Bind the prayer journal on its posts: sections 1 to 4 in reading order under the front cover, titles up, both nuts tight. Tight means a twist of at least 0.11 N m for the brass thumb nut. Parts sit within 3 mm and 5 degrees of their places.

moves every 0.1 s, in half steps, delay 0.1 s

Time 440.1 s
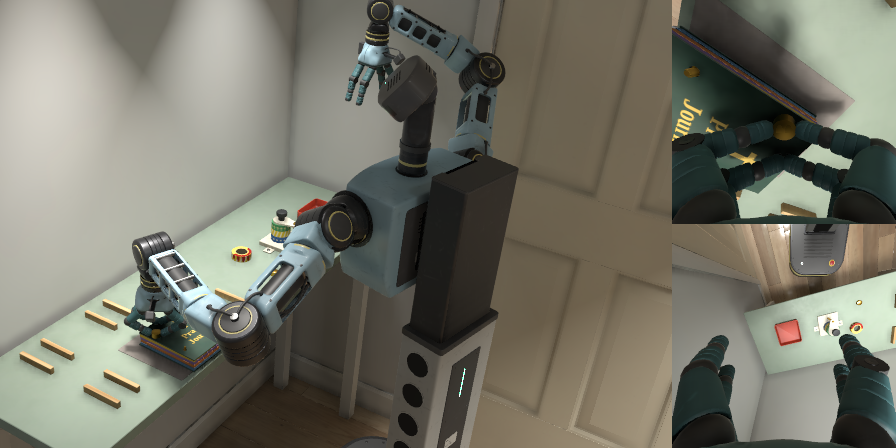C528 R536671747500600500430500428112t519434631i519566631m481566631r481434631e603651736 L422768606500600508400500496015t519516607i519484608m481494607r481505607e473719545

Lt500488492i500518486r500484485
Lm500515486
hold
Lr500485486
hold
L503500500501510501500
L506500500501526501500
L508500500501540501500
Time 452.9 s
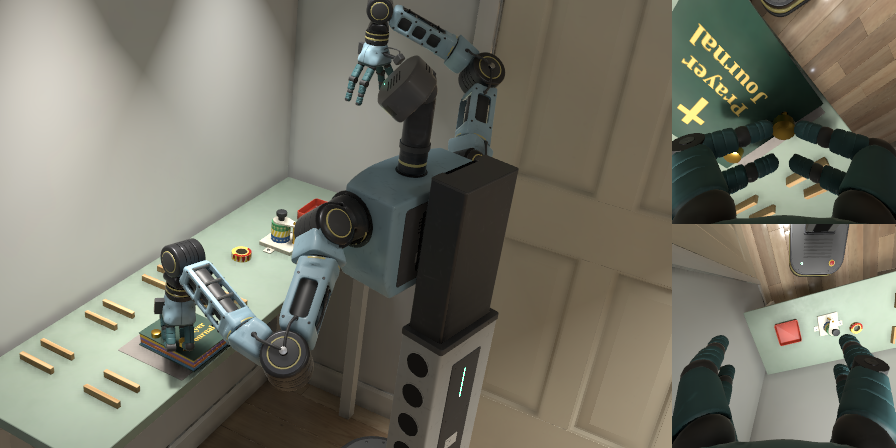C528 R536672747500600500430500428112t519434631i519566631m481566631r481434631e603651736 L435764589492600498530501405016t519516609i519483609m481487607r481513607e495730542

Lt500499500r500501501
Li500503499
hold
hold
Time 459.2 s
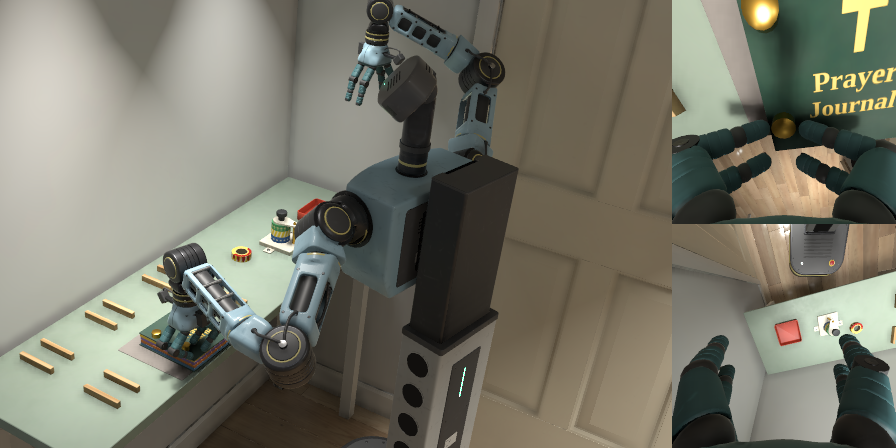C528 R536672747500600500430500428112t519434631i519566631m481566631r481434631e603651736 L444767588507600495558500582024t519521609i519480609m481480609r481520609e495726539

L503500524500352500500e500510506
L498500523500352500500e499502501
L494498522501350499500e500510506
L490498520501350499500e500510506
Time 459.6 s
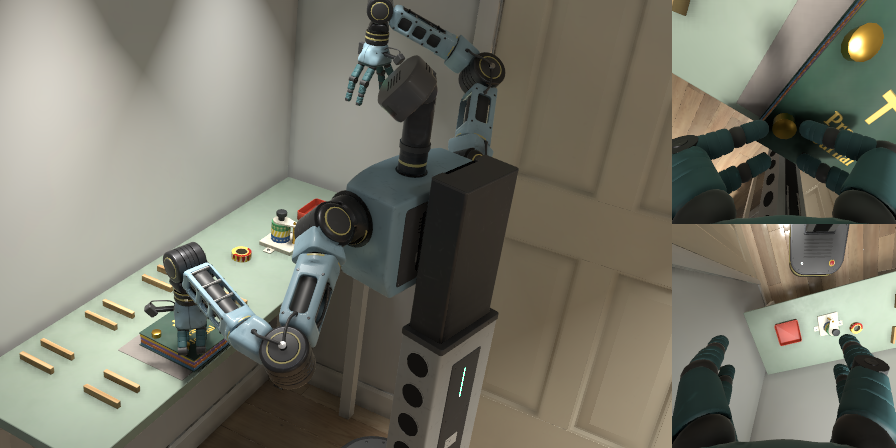C528 R536671747500600500430500428112t519434631i519566631m481566631r481434631e603651736 L445767592508600502478500598026t519521609i519479609m481480609r481520609e495727539

L484498518500350500500e500510506
L482500514500352500500e502516510
L479500508500352500500e502508504
L478500504500352500500e502512507
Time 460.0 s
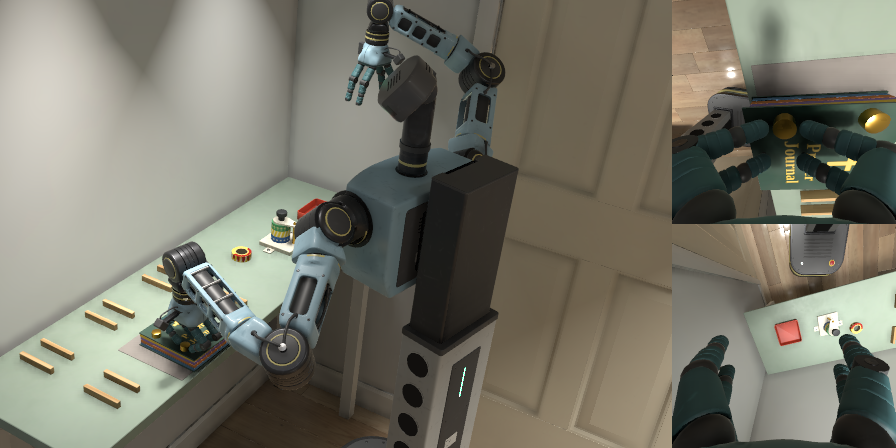C528 R536671747500600500430500428112t519434631i519566631m481566631r481434631e603651736 L442767595504600507412500548026t519521609i519479609m481480609r481520609e495728540

L477498498500352500500e502510507
L478498494500352500500e502506504
L480498490500352500500e500506503
L482500484500352500500e500500500
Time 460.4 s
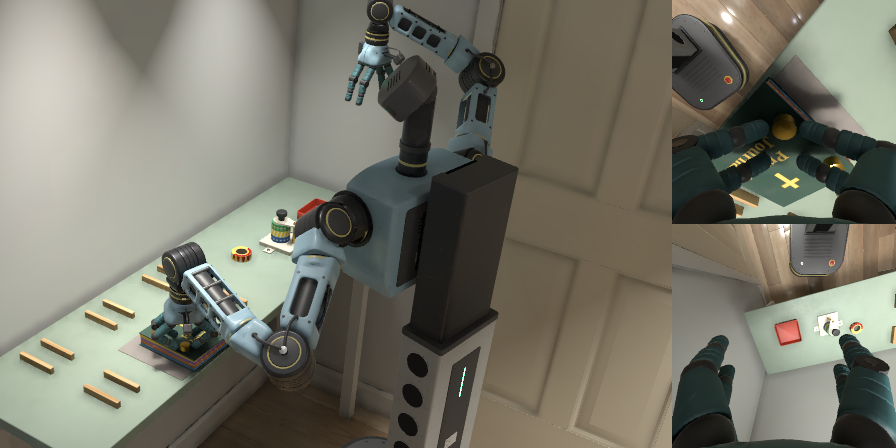C528 R536671746500600500430500428112t519434631i519566631m481566631r481434631e603651736 L438767595498600508406500467026t519521609i519479609m481480609r481520609e495730542

L485500481500350500500e501504501
L490500478500350500500e501498499
L494498476500350500500e503510505
L501498474500352500500e506524514
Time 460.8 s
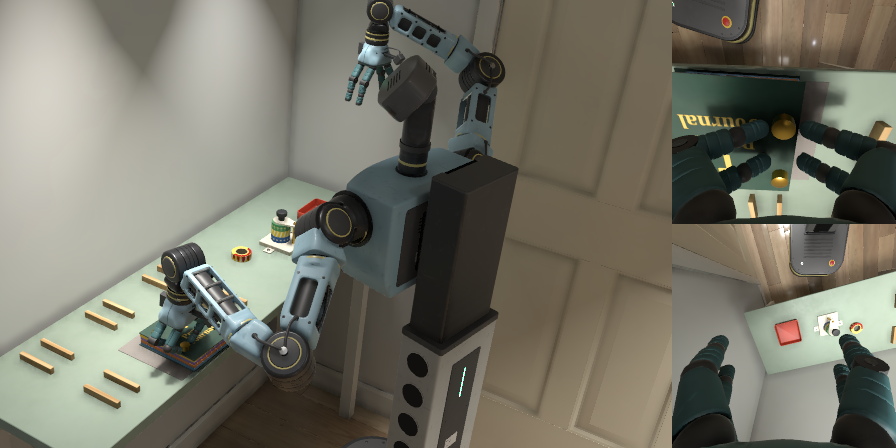C528 R536671747500600500430500428112t519434631i519566631m481566631r481434631e603651736 L435767593492600503462500408026t519521609i519479609m481480609r481520609e495730542

L504498477500360500500
L506498484499398501500
hold
hold
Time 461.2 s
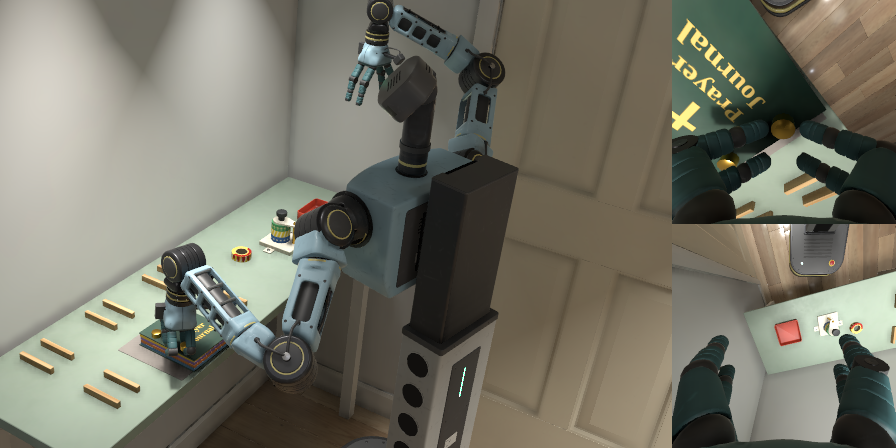C528 R536672747500600500430500428112t519434631i519566631m481566631r481434631e603651735 L435767589492600497538500407026t519521609i519479609m481480609r481520609e496735545

L501500499
hold
hold
L501500499500502500500t500495500i500505500m500505500r500495500
L501502501500506500500
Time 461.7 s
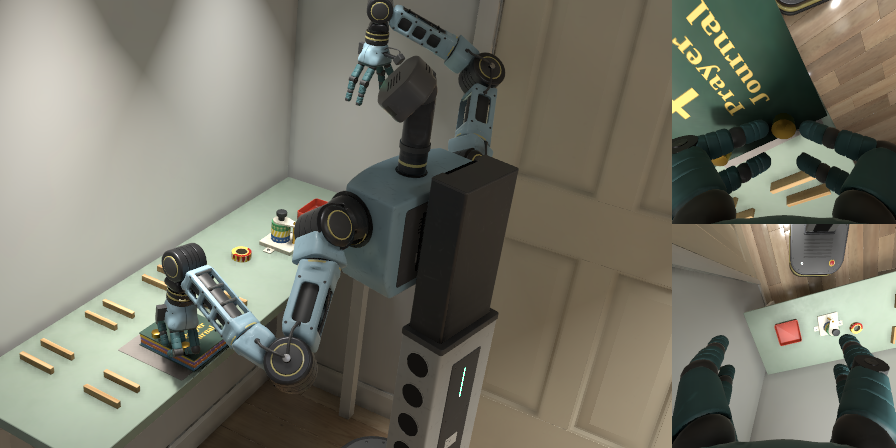C528 R536671747500600500430500428112t519434631i519566631m481566631r481434631e603651735 L435767588492600496546500411026t519521609i519479609m481480609r481520609e496736545

L500502503500518500500t500495500i500505500r500495500
L500500506500536500500t500500499i500501499m500501499r500499499
L498500511500574500500t500499498i500503497m500502498r500498498
L498500517500610500500t500497498i500506496m500504497r500496497
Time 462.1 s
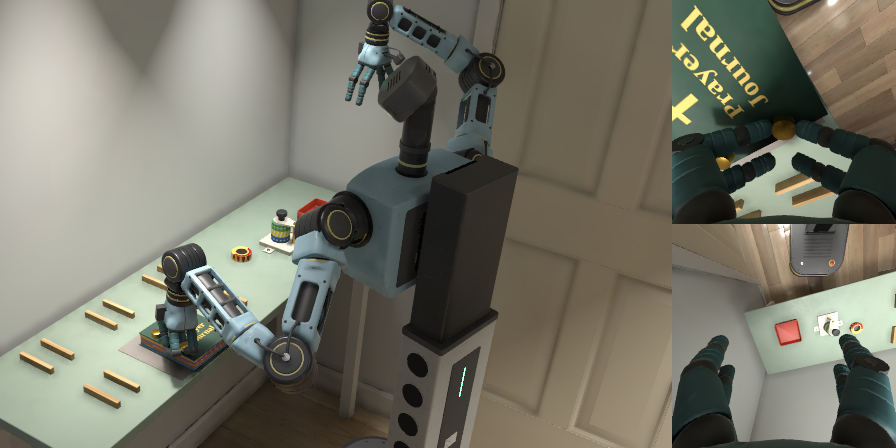C528 R536671747500600500430500428112t519434631i519566631m481566631r481434631e603651735 L435767589492600496538500408018t519517609i519483609m481484609r481515609e496735545

L501500523500636500500t500497498m500504497r500496497
L507498522503646500500t500496498i500506497m500504498r500496498
L513498522503650500500r500497499
L517498520501652501500m500502500
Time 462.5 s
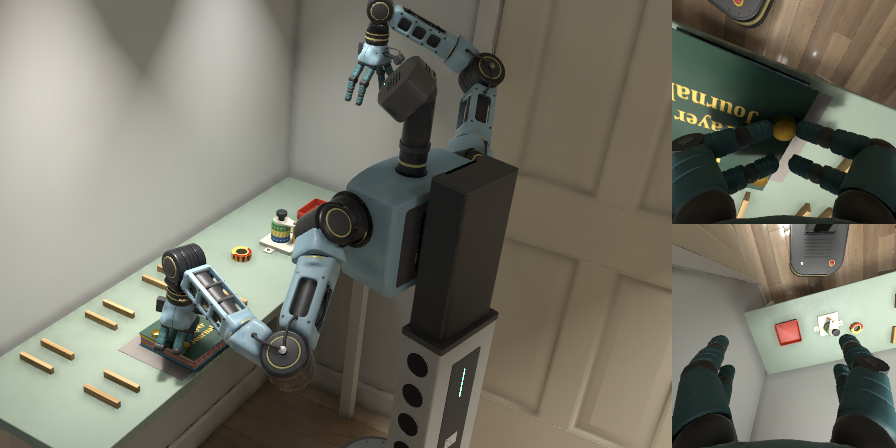C528 R536672747500600500430500428112t519434631i519566631m481566631r481434631e603651735 L435768592492600502472499404016t519516608i519484608m481488606r481512606e495729541

L519498517500652500500i500506497e489458479
L523498513500652500500e491464484
L526498507500652500500e495482493
L527498503501652501500e501488493
